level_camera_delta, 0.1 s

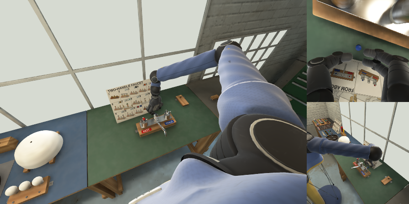R 14 816 684, 0 100 0, -80 0 -60, 25, tips 0 -25 158, 15 23 160, -15 23 160. Base. Camera 856, 0 71 70, 100 0 0

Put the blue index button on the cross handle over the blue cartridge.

R499510497t500500500i500500500m500500500 B500500500
